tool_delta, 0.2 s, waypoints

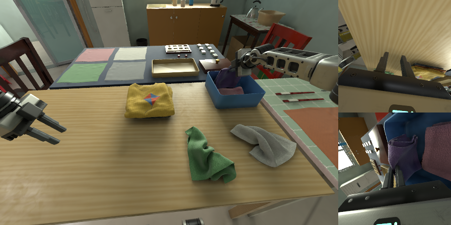R 320 339 644, -6 66 75, 5 76 -65, 7. L -340 343 239, 42 91 3, -8 0 100, 34. Base. Head -6 46. Camera 1233, 0 72 70, 100 0 0

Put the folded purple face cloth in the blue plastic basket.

R500508497497500500498 L500500500 B500500500
